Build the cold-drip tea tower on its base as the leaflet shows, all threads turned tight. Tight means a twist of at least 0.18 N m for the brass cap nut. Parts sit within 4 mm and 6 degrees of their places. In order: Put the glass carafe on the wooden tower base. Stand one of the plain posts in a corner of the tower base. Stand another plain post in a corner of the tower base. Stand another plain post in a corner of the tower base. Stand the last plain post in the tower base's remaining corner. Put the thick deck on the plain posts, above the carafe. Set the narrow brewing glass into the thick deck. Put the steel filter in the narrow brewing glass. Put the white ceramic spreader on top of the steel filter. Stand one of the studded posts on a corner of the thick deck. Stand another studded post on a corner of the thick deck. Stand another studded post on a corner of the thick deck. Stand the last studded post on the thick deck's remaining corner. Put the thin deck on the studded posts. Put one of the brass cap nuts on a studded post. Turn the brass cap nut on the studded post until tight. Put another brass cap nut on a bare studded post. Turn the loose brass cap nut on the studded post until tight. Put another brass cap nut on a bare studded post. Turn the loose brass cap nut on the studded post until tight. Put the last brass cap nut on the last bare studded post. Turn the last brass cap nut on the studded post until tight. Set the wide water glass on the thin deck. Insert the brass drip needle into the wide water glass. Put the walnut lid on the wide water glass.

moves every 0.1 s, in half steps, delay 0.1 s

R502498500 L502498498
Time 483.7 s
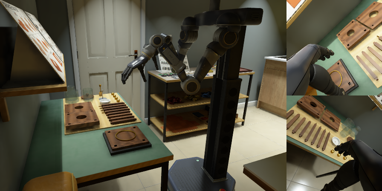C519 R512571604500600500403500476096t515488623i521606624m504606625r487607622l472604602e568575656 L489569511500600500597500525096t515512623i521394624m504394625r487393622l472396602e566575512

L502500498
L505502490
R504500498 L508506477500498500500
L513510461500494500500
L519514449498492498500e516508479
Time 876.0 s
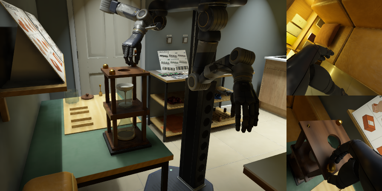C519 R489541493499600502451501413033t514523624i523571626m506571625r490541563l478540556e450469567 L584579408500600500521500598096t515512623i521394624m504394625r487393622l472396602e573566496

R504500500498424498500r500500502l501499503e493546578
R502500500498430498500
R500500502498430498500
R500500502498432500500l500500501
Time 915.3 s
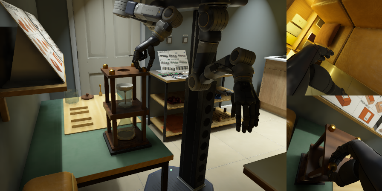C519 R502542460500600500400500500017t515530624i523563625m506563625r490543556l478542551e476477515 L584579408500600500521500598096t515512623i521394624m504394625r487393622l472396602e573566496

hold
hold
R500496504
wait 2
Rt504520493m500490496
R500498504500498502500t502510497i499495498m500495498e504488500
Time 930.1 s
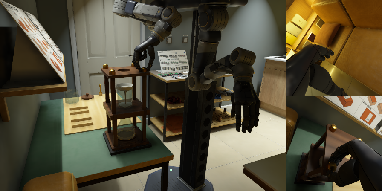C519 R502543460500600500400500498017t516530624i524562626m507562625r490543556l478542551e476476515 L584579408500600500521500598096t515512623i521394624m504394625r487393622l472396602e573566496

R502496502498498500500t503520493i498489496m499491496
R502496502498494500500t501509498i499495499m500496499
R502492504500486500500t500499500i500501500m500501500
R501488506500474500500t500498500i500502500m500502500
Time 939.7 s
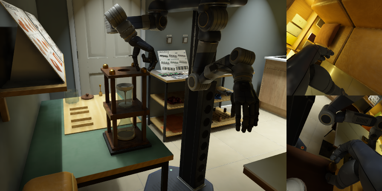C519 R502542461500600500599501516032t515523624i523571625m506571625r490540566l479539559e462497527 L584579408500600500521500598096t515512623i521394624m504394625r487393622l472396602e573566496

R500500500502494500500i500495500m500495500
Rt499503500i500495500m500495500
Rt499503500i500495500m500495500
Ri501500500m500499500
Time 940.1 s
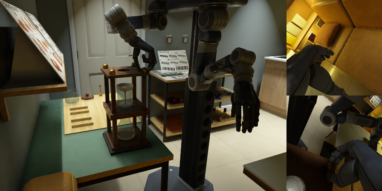C519 R502543460500600501598500519022t515528624i523565626m507565626r490540566l479539559e464497525 L584579407500600500521500598096t515512623i521394624m504394625r487393622l472396602e573566496

R500500504500506500500t501508498i500495498m500495498r500500499
R500500504500516500500t502520493i498490496m499490495r500500497l501501498
R500500504498534500500t504529489i497484495m499485493
R502498504498562500500r500500497l501500497e461506557
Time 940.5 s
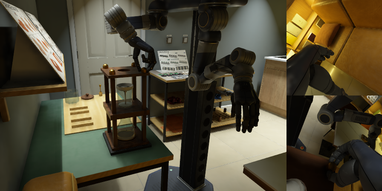C519 R502543460500600501600500510018t515530624i524563625m506563625r490540564l479539558e463497527 L584579407500600500521500598096t515512623i521394624m504394625r487393622l472396602e573566496

R502496504500582500500i498484495m499485494r500500497l500500498
R502498504500588500500t504528489r500500497l500500498e459488573
R504498504498588500500m500486494r500500497l500500498
R502498504498588500500
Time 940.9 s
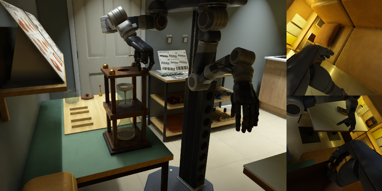C519 R502543460499600501583501444016t514530624i524562625m505562625r490540560l479539555e452495544 L584579408500600500521500598096t515512623i521394624m504394625r487393622l472396602e573566496

R502498502500586500500i497486495r500501497l500501498e484448541
R502496502500580500500
R500496500500574500500
R500496500500572500500r499501498l500501498e509448493
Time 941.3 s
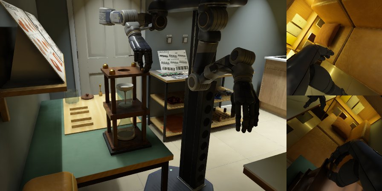C519 R502543460500600501542501409017t514530624i524562625m506562625r490541558l479540553e450486550 L584579408500600500521500598096t515512623i521394624m504394625r487393622l472396602e573566496

R500496500500572500500e508488483
R500498502500572500500e508510473
R500498502498572500500t506529489r500502499
R500498502500570502500
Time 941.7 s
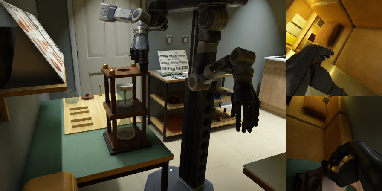C519 R501543460500600501489501401017t514530624i524562625m506562625r490542556l478541551e452482547 L584579408500600500521500598096t515512623i521394624m504394625r487393622l472396602e573566496

R502498502500568502500
R502498504500560500500
R500500504500548500500e526490460
R500500504500538500500
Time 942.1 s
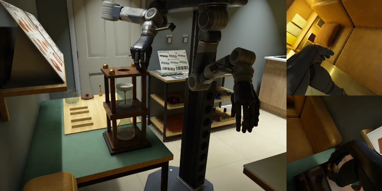C519 R502543460500600500445500416016t513530624i524562625m507562625r490543556l478541551e457481536 L584579408500600500521500598096t515512623i521394624m504394625r487393622l472396602e573566496

R500498504500532500500t508528488l500501500
R500498504500522500500
hold
hold
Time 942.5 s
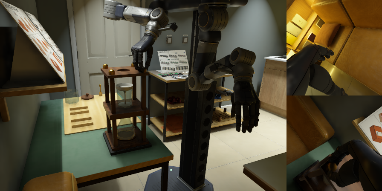C519 R501543460500600500430500429016t513530624i524561625m507562625r490543556l478542551e461480530 L584579408500600500521500598096t515512623i521394624m504394625r487393622l472396602e573566496

R502500504
hold
R502498504500506500500
R502498502500516500500t509528488i497485494
R502500502500522500500
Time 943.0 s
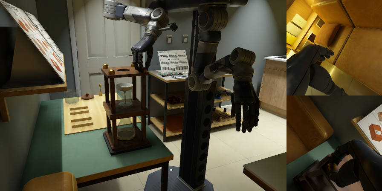C519 R501543460500600500427500431016t514530623i524561625m507563625r490543556l478542551e461480530 L584579408500600500521500598096t515512623i521394624m504394625r487393622l472396602e573566496

R502498502500524500500
R502498504502520500500
Re507494493
hold
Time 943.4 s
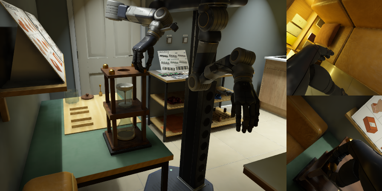C519 R502543460500600501418500443016t514530623i525561625m507563625r490543556l478542551e465480526 L584579407500600500521500598096t515512623i521394624m504394625r487393622l472396602e573566496

hold
hold
R500498504500508500500
R500498502500516500500
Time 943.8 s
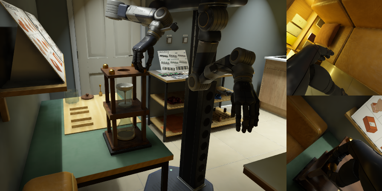C519 R502543460500600501418500443016t515530623i525561625m507563625r490543556l478542551e465480526 L584579408500600500521500598096t515512623i521394624m504394625r487393622l472396602e573566496

R500498502500518500500
R502498504500516500500t509529488
R502498504500510500500
hold
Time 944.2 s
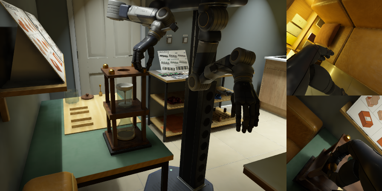C519 R502543460500600501412500453016t514530623i525561625m507563625r490543556l478542551e467480523 L584579407500600500521500598096t515512623i521394624m504394625r487393622l472396602e573566496

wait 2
Rt505515496i498493498m499492497
Rt499500500i500499500m500499500
Rt500499500i500502500m500501500
Rt501498500i500503500m500503500
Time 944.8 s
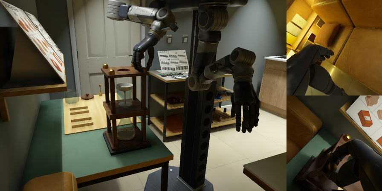C519 R502543460500600501412500453018t514529624i525561625m506563626r490543556l478542551e467480523 L584579408500600500521500598096t515512623i521394624m504394625r487393622l472396602e573566496

R500500504t501498500i500504500m500504500
Rt501494500i500508500m500507500r500499502l500499501
Rt501494500i499507500r500496504l501498505
Rt501497500r500499505l500499503
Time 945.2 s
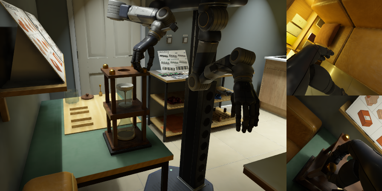C519 R501543460500600501411500454027t514525624i525566625m507568626r490543556l478542551e467481523 L584579408500600500521500598096t515512623i521394624m504394625r487393622l472396602e573566496

Rr500499503l501499505
Rr500501504l500500503
hold
Rr500500503l500500502
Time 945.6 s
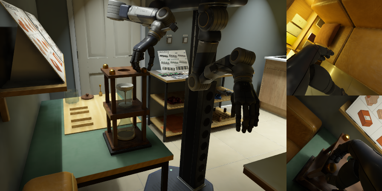C519 R501543460500600501411500454034t515522624i524571625m507572626r490541561l478540557e467481523 L584579408500600500521500598096t515512623i521394624m504394625r487393622l472396602e573566496

Rr500500502
hold
Rr500499501l501499501
R502490502r500499501
R502476502498500500500r500499501
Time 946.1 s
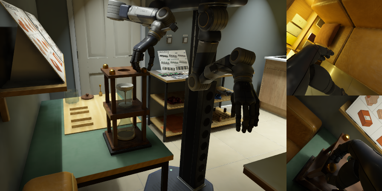C519 R501543460500600501411500454034t515522624i524571625m507572626r490541565l478540559e467481523 L584579408500600500521500598096t515512623i521394624m504394625r487393622l472396602e573566496

R502468504
R502468504e499478506
R502476504
hold
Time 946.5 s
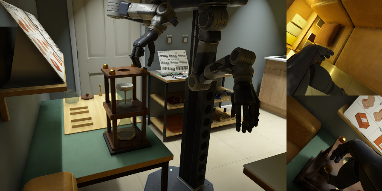C519 R502537460500600500411500454034t515522624i524571625m507572626r490540566l479539559e467477524 L584579408500600500521500598096t515512623i521394624m504394625r487393622l472396602e573566496

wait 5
R500500504
hold
hold
hold
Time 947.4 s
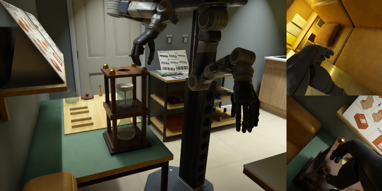C519 R502536460500600500411500454034t515522624i524571625m507572626r490540566l479539559e467477524 L584579408500600500521500598096t515512623i521394624m504394625r487393622l472396602e573566496

Rt500498501i500504501
Rt500485502i500519500m500510500r500500506l500500501
Rt497466498i499539493m499527498r498507527l500499515
Rt498454488i497545486m498544490r495544547l497519540
Rt499460483i497537483m498546484r498578535l492561539
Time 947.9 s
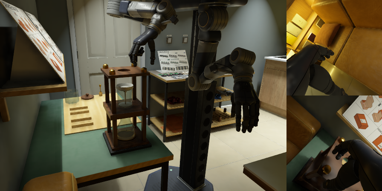C519 R502536460500600500411500454096t513489623i523609620m506599623r489550597l479539580e467477524 L584579408500600500521500598096t515512623i521394624m504394625r487393622l472396602e573566496

Rt500475485i498521487m498530486r499578509l490581509
Rt502489490m499515491r499542493l491563484
Rt502495495i500503498r500516493l498529480
Rr500508495l501509490
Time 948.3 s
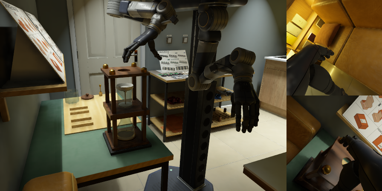C519 R502536460500600500411500454096t514464607i521629607m504630609r488624608l468620589e467477524 L584579408500600500521500598096t515512623i521394624m504394625r487393622l472396602e573566496

R493498511t501507507i500492507m500490508r500495506l504493507
R480498526500502500500t500512510i500488510m500487510r500490509l503490511
R460498545500506500500t500512509i500488510m500488509l502495505
R442496561500508500500i500494504l500497502e458494561
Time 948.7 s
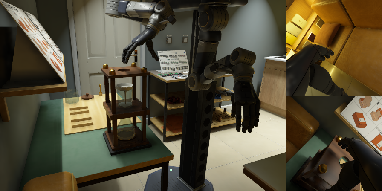C519 R497536465500600500410500456096t515474616i521619616m504619618r488619615l472615594e463477529 L584579407500600500521500598096t515512623i521394624m504394625r487393622l472396602e573566496

R433496572500510500500t500502502m500499500r500498501l500499501e453490576
R429496578500510500500t500508503i500492503m500496501e454490588
R429498580500510500500t500497498i500499501m500500501e459494595
R429498578500510500500t500499499m500500501e465496601
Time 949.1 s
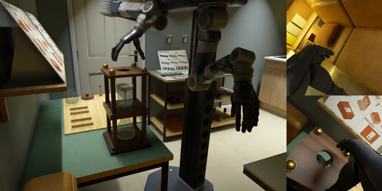C519 R483535479500600500408500462096t515480619i521613619m504615619r488617615l472614595e455475543 L584579408500600500521500598096t515512623i521394624m504394625r487393622l472396602e573566496

R427498578500510500500t500506502i500498501m500498501e473498606
R427502578500510500500t500499500i500501500m500500499e480500611
R429510580502510500500t500498499e488506609
R429516580502512500500m500502499e499506604
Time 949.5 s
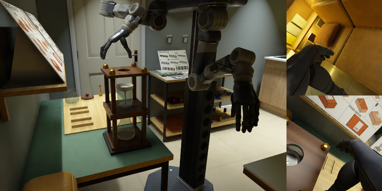C519 R467536496500600500405500469096t515480619i521614619m504615620r488617615l472614595e449474566 L584579408500600500521500598096t515512623i521394624m504394625r487393622l472396602e573566496

R431522578500512502500i500501499m500501500e505510607
R433528576500510502500e513516602
R435534575500510500500e520518596
R435540573500510500500e524520588
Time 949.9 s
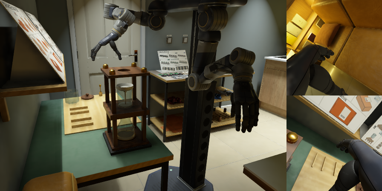C519 R451541513500600500403500477096t515478617i521616618m504617619r488617615l472614595e450477590 L584579408500600500521500598096t515512623i521394624m504394625r487393622l472396602e573566496

R437544573500510500500e529520583
R439544573500510502500e531520575
R439544573500510502500e534520569
R437546573500510500500e535520561
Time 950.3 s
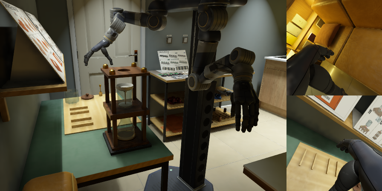C519 R437551529500600500401500484096t515478617i521616618m504617619r488617615l472614595e456481609 L584579408500600500521500598096t515512623i521394624m504394625r487393622l472396602e573566496

R439546573500510500500e534522551
R439544573500510502500e532520545
R437544571500510502500e529518539
R436544569500508500500e524522528
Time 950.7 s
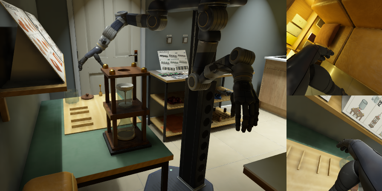C519 R423562546500600500400500491096t515478617i521616618m504617619r488617615l472614595e464486621 L584579408500600500521500598096t515512623i521394624m504394625r487393622l472396602e573566496

R436544569500508500500e520520524
R436544571500510502500e515524515
R436544569500510502500e509522511
R436544567500510502500e504526502
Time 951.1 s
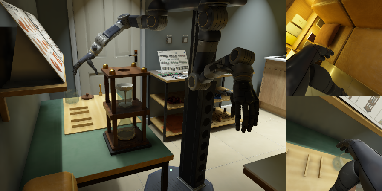C519 R408572561500600500400500498096t515478617i521616618m504617619r488617615l472614595e469490626 L584579408500600500521500598096t515512623i521394624m504394625r487393622l472396602e573566496

R434542566502510502500e498524498
R432542566500510500500e495524493
R432542564500510500500e489526487
R430540564500510502500e484528480
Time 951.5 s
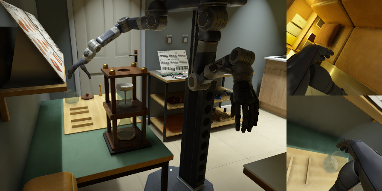C519 R392582576501600500400501505096t515478617i521616618m504617619r488617615l472614595e469495626 L584579408500600500521500598096t515512623i521394624m504394625r487393622l472396602e573566496

R430542564500510502500e482532476
R430542564500508502500e482538472
R437546557500508502500e479544464
R448550548500508502500
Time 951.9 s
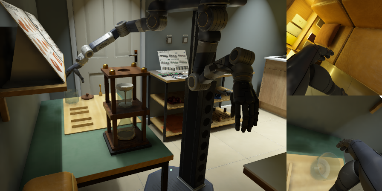C519 R377592590501600499401501512096t515478617i521616618m504617619r488617615l472614595e465502621 L584579408500600500521500598096t515512623i521394624m504394625r487393622l472396602e573566496

R465550531502506502500
R485544515
R498530502
hold
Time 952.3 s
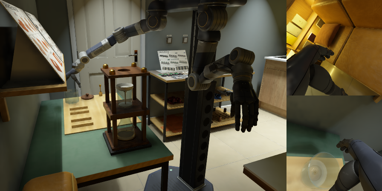C519 R370603597500600500401500515096t515478617i521616618m504617619r488617615l472614595e462513613 L583579408500600500521500598096t515512623i521394624m504394625r487393622l472396602e573566496

hold
R502496500
R502498500
hold
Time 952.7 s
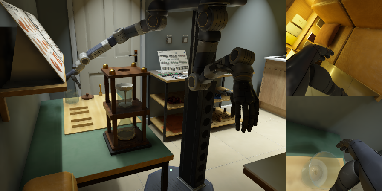C519 R370604597500600500401500515096t515478617i521616618m504617619r488617615l472614595e462514613 L584579408500600500521500598096t515512623i521394624m504394625r487393622l472396602e573566496

hold
hold
R504496496
R505494494
hold
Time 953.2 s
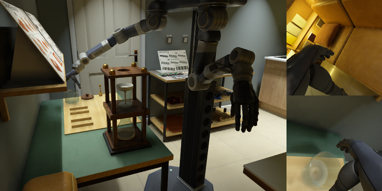C519 R370604596500600500401500515096t515478617i521616618m504617619r488617615l472614595e462514613 L584579408500600500521500598096t515512623i521394624m504394625r487393622l472396602e573566496

hold
hold
R502512498
R502524498
R502528496
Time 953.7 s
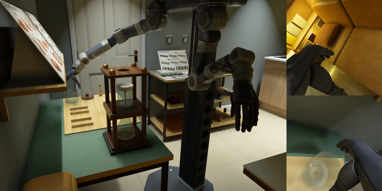C519 R370605596500600500401500516096t515478617i521616618m504617619r488617615l472614595e462515612 L584579408500600500521500598096t515512623i521394624m504394625r487393622l472396602e573566496

R502526498
R504522500
R504520500
R502520498
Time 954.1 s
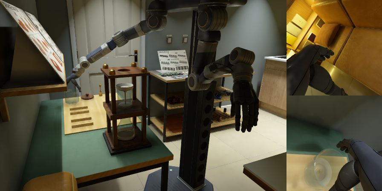C519 R370612596500600500401500515096t515478617i521616618m504617619r488617615l472614595e461520608 L584579408500600500521500598096t515512623i521394624m504394625r487393622l472396602e573566496

R504518498
R502508500
hold
hold
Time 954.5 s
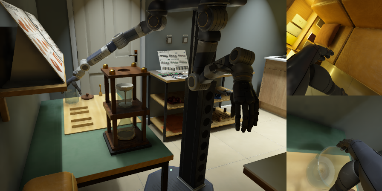C519 R370615596500600500401500515096t515478617i521616618m504617619r488617615l472614595e461522606 L584579408500600500521500598096t515512623i521394624m504394625r487393622l472396602e573566496

R504498498
hold
hold
Rt500504503i500496503m500496503r500496503l500496503
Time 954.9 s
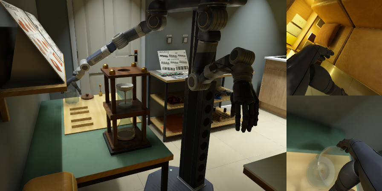C519 R370615596500600500401500515096t515478617i521616618m504617619r488617615l472614595e461522606 L584579408500600500521500598096t515512623i521394624m504394625r487393622l472396602e573566496

Rt500505503i500495503m500495503l500495504
Ri500494503m500495503r500495503l500495503
Rt500507503i500494504m500495503r500494503l500496503
Rm500495503r500495503l500496503
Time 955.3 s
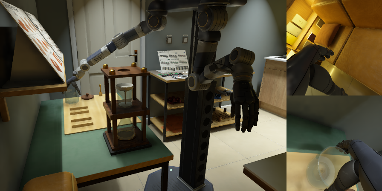C519 R370615596500600500401500515096t515482620i521610621m504611623r488612619l472608599e461522606 L584579408500600500521500598096t515512623i521394624m504394625r487393622l472396602e573566496

Rm500495502r500495502l500496503
Rt500499499i500500499m500494501r500495501l500495503
Ri500499500m500495500r500495500l500496502
Rm500495500r500494500
